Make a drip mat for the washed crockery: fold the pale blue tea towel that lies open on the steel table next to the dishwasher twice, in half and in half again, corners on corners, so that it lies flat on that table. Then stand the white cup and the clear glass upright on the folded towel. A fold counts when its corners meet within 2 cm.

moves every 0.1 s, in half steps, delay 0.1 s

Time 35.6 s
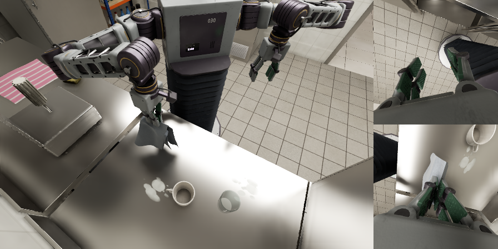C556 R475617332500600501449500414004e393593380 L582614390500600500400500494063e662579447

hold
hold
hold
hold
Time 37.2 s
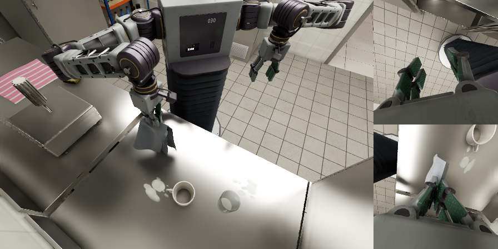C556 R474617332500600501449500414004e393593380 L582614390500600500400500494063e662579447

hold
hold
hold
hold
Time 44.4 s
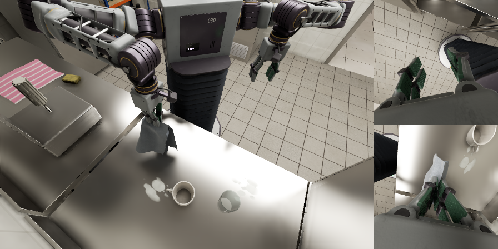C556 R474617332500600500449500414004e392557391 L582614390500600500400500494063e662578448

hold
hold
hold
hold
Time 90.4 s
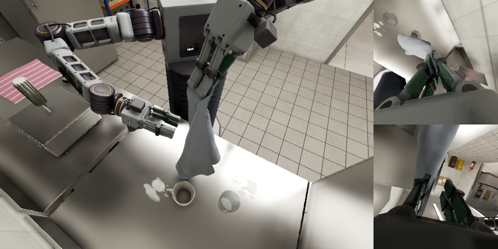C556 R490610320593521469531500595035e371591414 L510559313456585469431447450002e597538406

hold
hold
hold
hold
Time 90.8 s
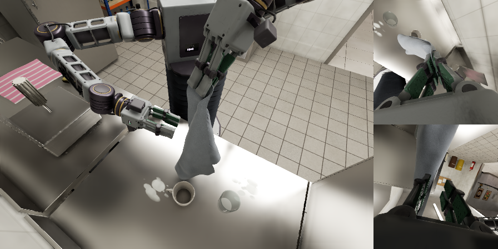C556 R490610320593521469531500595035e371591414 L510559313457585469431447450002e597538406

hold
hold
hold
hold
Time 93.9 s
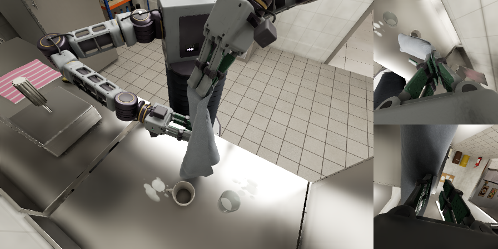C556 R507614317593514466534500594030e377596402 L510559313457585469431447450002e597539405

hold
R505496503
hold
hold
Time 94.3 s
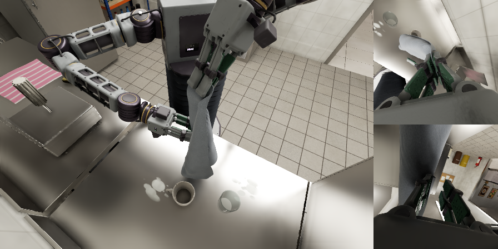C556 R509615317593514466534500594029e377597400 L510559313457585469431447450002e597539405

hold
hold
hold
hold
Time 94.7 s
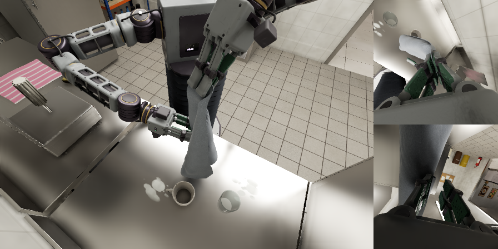C556 R509615317593514466534500594029e377597400 L510559313457585469431447450002e597539405

hold
hold
hold
hold
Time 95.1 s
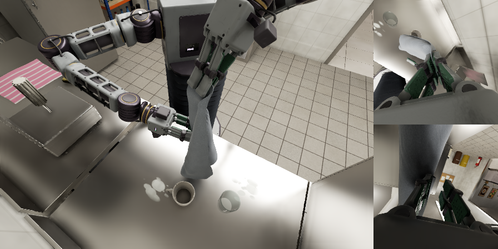C556 R509615317593514466534500594029e377597400 L510559313457585469431447450002e597539405

hold
hold
hold
hold
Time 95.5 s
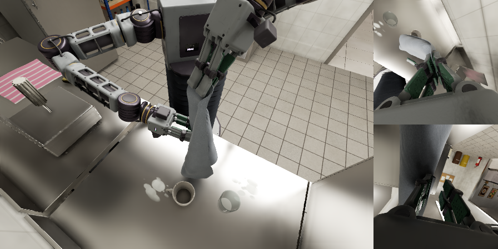C556 R509615317593514466534500594029e377597400 L510559313457585469431447450002e597539405

hold
hold
hold
hold
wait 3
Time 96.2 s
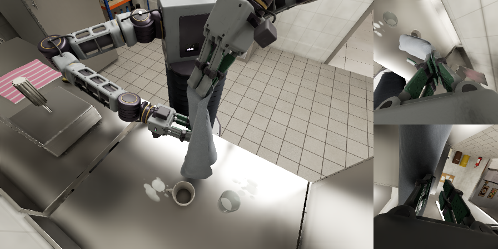C556 R509615317593514466534500594029e377597400 L510559313457585469431447450002e597539405

hold
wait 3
R502496500500500500489
R502496498500500500480
R501496496
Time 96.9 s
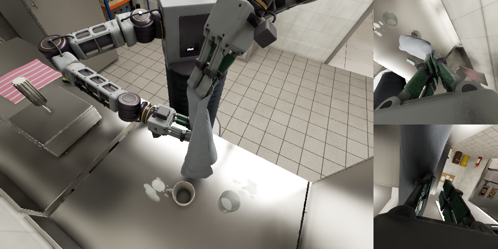C556 R509615317593514466534500594029e378597400 L510559313457585469431447450002e597539405

R501498494500500500482e506516492
R499498494
R499498496
hold
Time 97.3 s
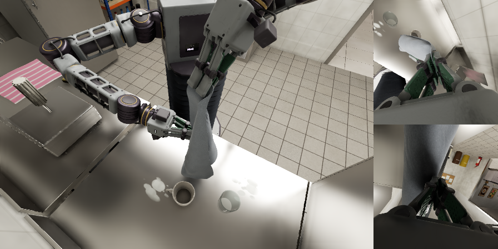C556 R509615315593514466534500594002e378599399 L510559313457585469431447450002e597539405

hold
hold
R498496502498500500500
R490492494493498504500 L502496508503500503500
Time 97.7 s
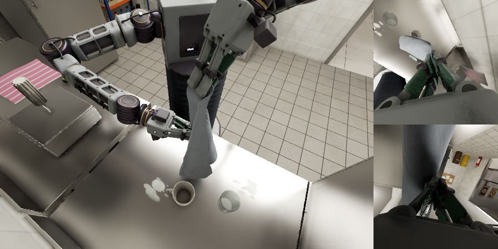C556 R508615314593514466534500594002e378599399 L510559313457585469431447450002e597539405

R482488484488494509500e502510498 L503494512508498506500
R471482472479492515500e506512492 L502492516512496510500
R461480466473490518500 L501492520515496511500
R458474470471488519500 L498496527518496514500
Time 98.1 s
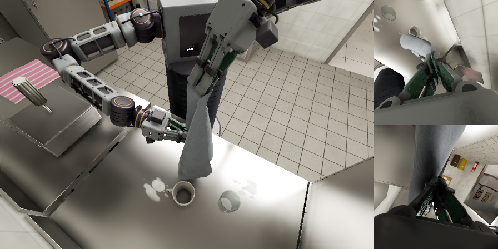C556 R504613311593517468530511595002e378600399 L510559315453584473435447446002e598540405

R460472478471488519500 L495498532518496516500e514510499
R460472486472490521500 L494498536516496517500
R461470490470490521500 L493498541515498519500
R458470495470490523500 L489500543517498521500
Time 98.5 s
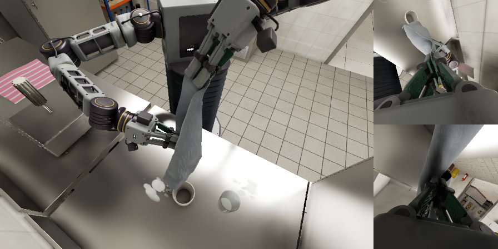C556 R495608305593524472519534592002e378598399 L508559320445581482443447438002e602541406

R456470498473490525500 L487500542517498521500
R450466507475494526500 L483502543517498519500e528538488
R444462517478496528500 L476504548517498521500
R440458524478496530500 L475506553519496520500
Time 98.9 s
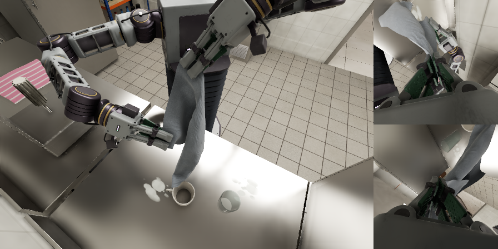C556 R485602304590534472505554584002e376595402 L505559329433574490452447430002e610546405

R442456525478496530500 L475504555519496520500e527536492
R443458527478496530500 L477504552517498521500e526546488
R443460529480498531500 L477504550517498521500e524544490
R442458536483500533500 L473506551517498521500e518540490
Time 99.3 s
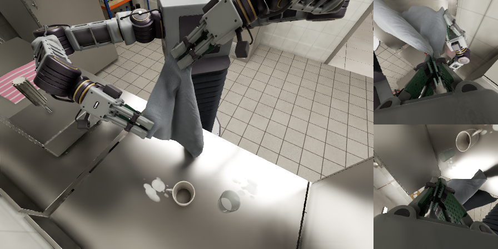C556 R472593309582548468490567574002e372590410 L499561340423564497462450422002e617553404

R442456544487504532500 L471504554517498519500e516546488
R446456551489506531500 L473504553516498517500e514542491
R446454553489506533500 L473506553514498515500
R446454553489504533500 L473504553514498515500
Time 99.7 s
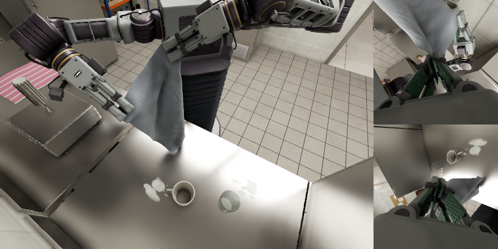C556 R459585317568562460475571566002e369587419 L493563350415553503470456416002e621562403

R448456553489504533500 L473506553516496515500
R454460551491506531500 L478506548514496515500e509532494
R462462550494508528500 L481504543511498514500e506540490
R468466548496508526500 L484504538510498510500e505532493
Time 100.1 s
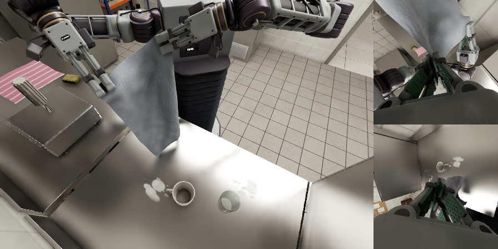C556 R447576328550572452461568561002e368585426 L486565361410543505477462411002e625567403

R474468547497508523500 L486506536508498508500e503518497
R476468548499508523500 L486504538508498508500
R478470548499508523500 L488504536508498508500
R482476539498508519500 L492502528508498506500
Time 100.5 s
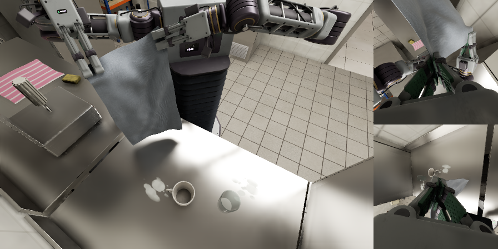C556 R440569338533578447453562562002e368585427 L482566368407536506481467408002e626571402

R488482527499506515500 L495502522505500505500
R495488515 L497500513503500503500
hold
hold
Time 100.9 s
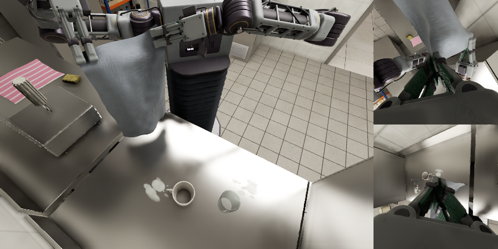C556 R437565344522581445449558564002e368585426 L481567373405532507483470406002e627572403

hold
L503496503
hold
hold
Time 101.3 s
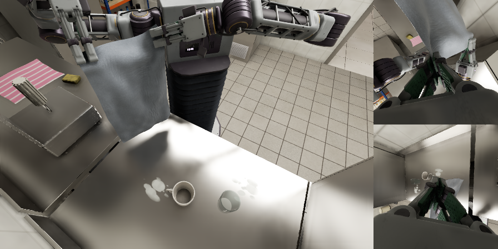C556 R437565344522581445449558564002e368585426 L481567373405532507483470406002e627572403

hold
hold
hold
hold
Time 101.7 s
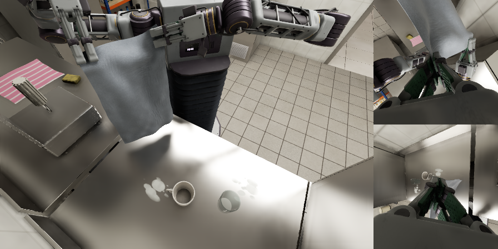C556 R437565344522581445449558564002e368585426 L481567373405532507483470406002e627572403

hold
hold
hold
hold
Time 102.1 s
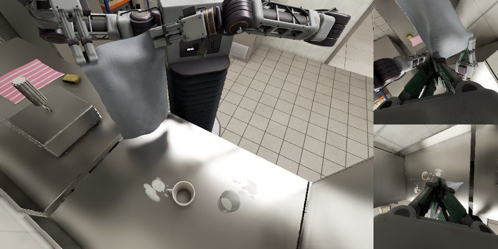C556 R437565344522581445449558564002e368585426 L481567373405532507483470406002e627572403

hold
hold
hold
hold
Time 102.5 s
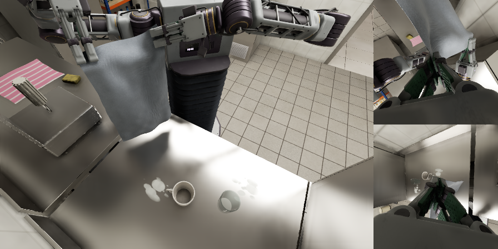C556 R437565344522581445449558564002e368585426 L481567373405532507483470406002e627572403

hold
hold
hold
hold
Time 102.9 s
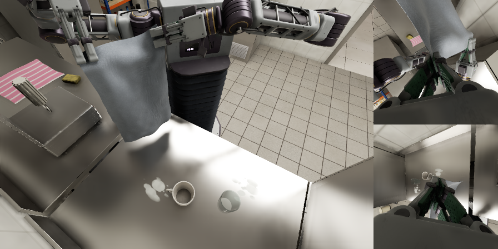C556 R437565344522581445449558564002e368585426 L481567373405532507483470406002e627572403

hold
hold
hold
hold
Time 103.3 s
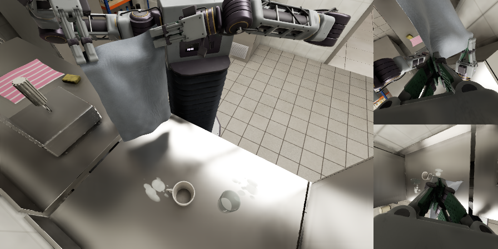C556 R437565344522581445449558564002e368585426 L481567373405532507483470406002e627572403

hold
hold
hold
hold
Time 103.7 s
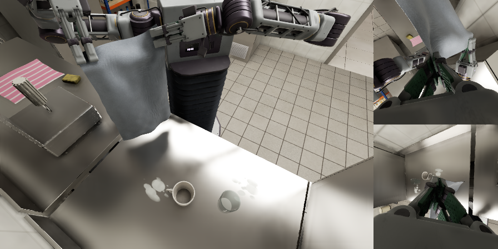C556 R437565344522581445449558564002e368585426 L481567373405532507483470406002e627572403

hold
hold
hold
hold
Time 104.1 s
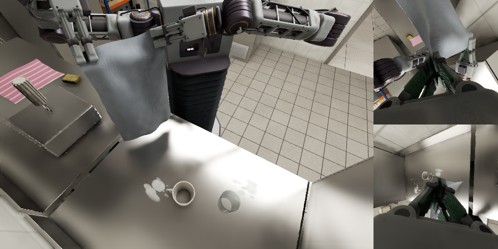C556 R437565344522581445449558564002e368585426 L481567373405532507483470406002e627572403

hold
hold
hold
R506508501501496506500 L504508501
R509520496504492509500 L507520496
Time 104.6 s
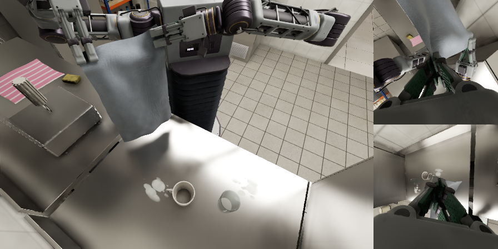C556 R437565344522581445449558564002e368585426 L481567373405532507483470406002e627572403

R515532484509488512500 L515534486
R523538474511488514500 L521542477
R533540464511492512500 L531542464
R539536456510498510500 L539538456e513538503
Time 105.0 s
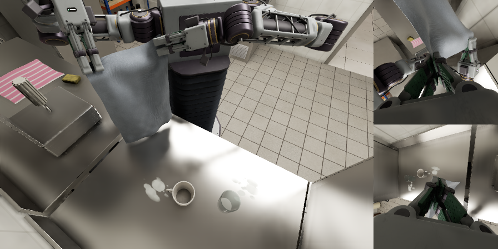C556 R440572340519585452440549563002e369585420 L483574370405532507483470406002e629578403

R544536451510500510500 L544538451500502498500e511534504
R546538449510500510500e539510417 L544540449
R547542446513502511500 L543544447500502498500
R547542446513502511500 L545544447
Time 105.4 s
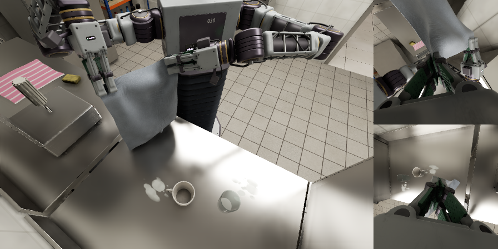C556 R449582329513590460436539566002e376588402 L492584359406532508482470406002e631586403

R549548446510502510500 L547548446499502496500
R549550446510502510500 L548550448
R547550446510502510500 L544552449497502497500
R546552449508502508500 L544554449497502497500
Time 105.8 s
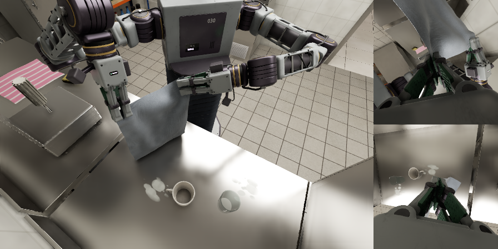C556 R459593317505595469434527570002e387590386 L502595346406534510479470407002e632594404

R544554449508502508500 L542554450497502495500e488520492
R544556449508502508500e550500456 L542554450497502495500e491516496
R543554453508504506500e545492463 L541554454495502495500
R539552456508504506500e545496465 L538556459494502493500
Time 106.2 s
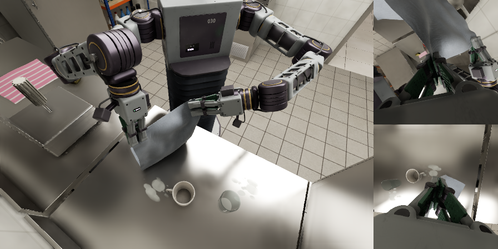C556 R468605305498597476433517573002e398593375 L511607335408537511477468408002e631600403

R533554464506504507500 L529554467494504491500
R526556471505504505500 L522556472493506489500
R516550482505504503500 L514550482491506488500
R507546494505506503500 L505546497488506484500
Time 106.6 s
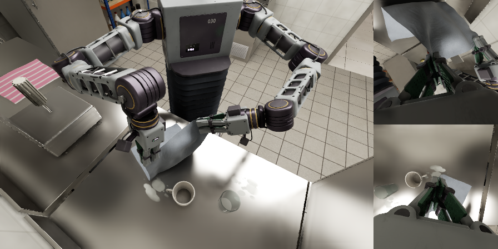C556 R476618296493598482435509575002e407593369 L518620326410542512472466410002e628603402

R490540519502508502500 L490538519485506481500
R474534539502510502500 L472528539483508477500e494476493
R462528550502510500500 L462526552482508475500e497468495
R459530552504508499500 L457526555482508475500e492466492
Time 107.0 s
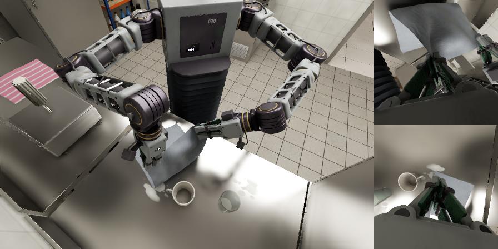C556 R474628298490598485439506579002e405597370 L516629329417555512462462416002e627601401

R459532552505508497500 L457530555485506477500
R460534552505508497500 L459530554485506477500
R462532550505508497500 L460532552485506477500
R465536547508508498500 L462534550486506476500
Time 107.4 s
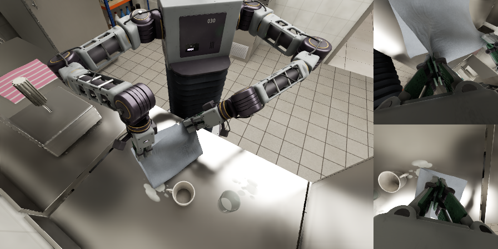C556 R464635309491599488444505583002e394599379 L506636340429570508451459423002e625594399

R468538542508506498500 L467536544487506478500
R473540537508504498500 L472538539487506480500e472472486
R479532527506504499500 L478532532490504484500e470474486
R486522522504502499500 L485522524493502489500
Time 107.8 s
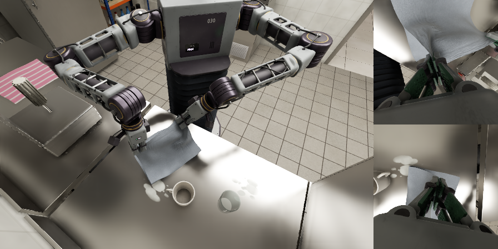C556 R457644318493599493448502586002e386600388 L498645349442581503441461429002e619587396

R493510514 L493510514497500495500
hold
hold
L503498503500502500500
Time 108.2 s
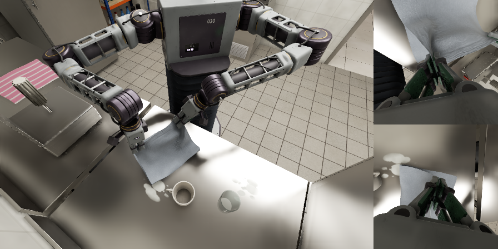C556 R455648321493600495449501586002e384601390 L496648352447585500439462431002e617584395

hold
hold
R500496502500502500500
hold
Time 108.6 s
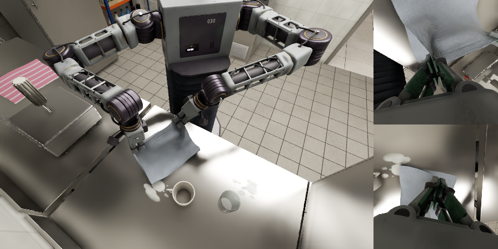C556 R455648321493600495449501586002e384601390 L496648352447585501438462431002e617585395

R505492497 L507494494500500502500
R513486487e513496483 L516486482503500505500
R522476472497502503500 L529478465509502512500
R530466458495502503500 L540468448512502518500
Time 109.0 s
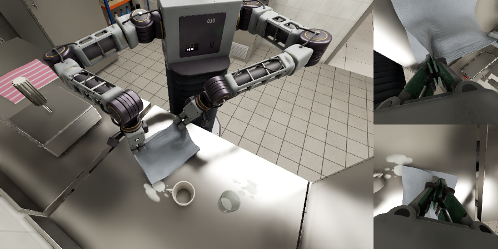C556 R456646319493600495450501587002e385600389 L498646349444583503439461430002e618586395

R535462453495502503500 L546468440515502519500
R534458451495504503500 L547464436515502521500
R534462451495502503500 L544464439515502521500
R536464449494500501500 L542466441517500521500e487526495
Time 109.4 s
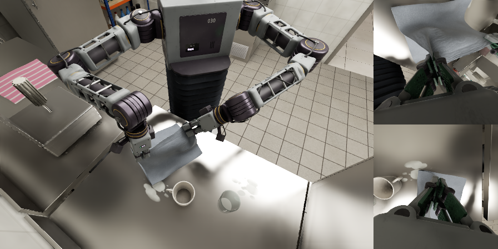C556 R464639308490599492452503588002e394600380 L508640335432573512444461427002e621594397

R538468448494496501500 L542472441517498521500
R541470446495492503500 L544474439517494523500
R541476448495492503500 L543480445519494520500
R540480450497490503500e556484465 L541484448517494519500
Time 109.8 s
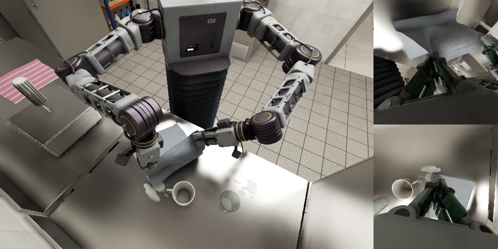C556 R472633295489599488448504585002e405599371 L517634322421559520452463421002e618600396

R532490458496492501500e545486473 L533494456512494516500
R522500470498494500500e535496482 L522502470508496508500
R507508494498498500500e517510492 L505508497500498500500
R488508521498504498500e487510507 L487506523492500494500
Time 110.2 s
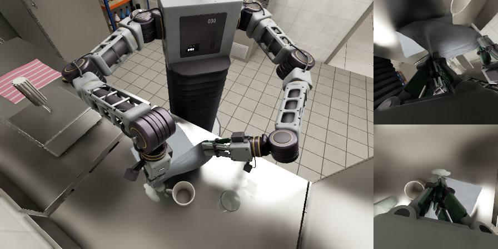C556 R478632287489598487444505583002e414597365 L523634313416549522458465416002e613604394

R475508543500508498500 L473506543487502489500
R467512553502510498500 L467508553484504483500
R465518555503510497500 L466514557483506481500e515480505
R463520555505510497500 L464520557483506479500e513476505
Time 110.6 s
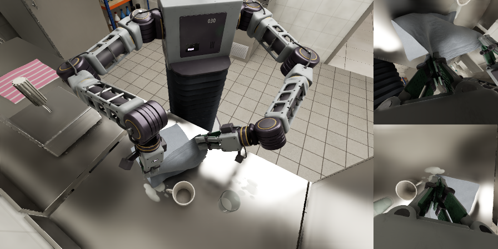C556 R472635295489599487449506586002e407599369 L517637322422560518452462421002e617603396

R465524555505508497500 L464522557481506480500e509474502
R467528553506508499500 L466524557481508478500
R467532553508508498500 L465528555482508475500
R466534551507506496500 L465532555482506475500
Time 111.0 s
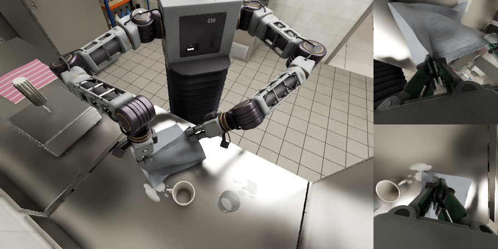C556 R464641307491599491454504589002e396601377 L509642334433574512442460429002e620597396

R468536548507504496500 L467534553482506475500
R471536545505504497500 L470534548482506475500e472464486
R474536541505504495500 L471536545484506475500e466460485
R477534536503504495500 L476534540486504476500
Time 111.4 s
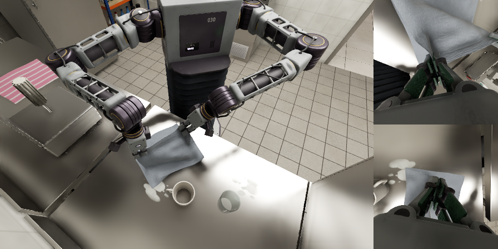C556 R457650317493600496458501591002e388601386 L501650344449586504432463437002e617589394

R477540536503502495500 L478540540489502478500
R478532532503502495500 L477530536487502480500
R480532529 L481532533489504480500
R483528524502502498500 L486530528492502483500
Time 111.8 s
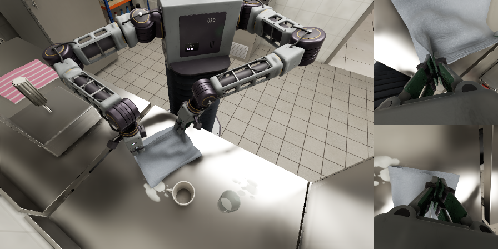C556 R452659324497600498459500591002e382601394 L495659352463593497425468442002e609582391

R486526522501500496500 L487528525493500487500
R490524519 L489526525493502489500
R489522517502500498500 L490522521495502489500e468492493
R492514512 L493516516498500492500e470490494
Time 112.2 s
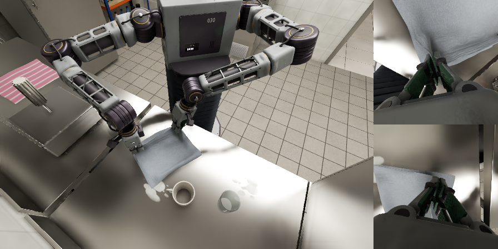C556 R449665328500600499459500591002e378600399 L492665356472596492422472444002e601580389

R494506508 L496508511499500494500e481498496
Le491502498
R500496500
hold
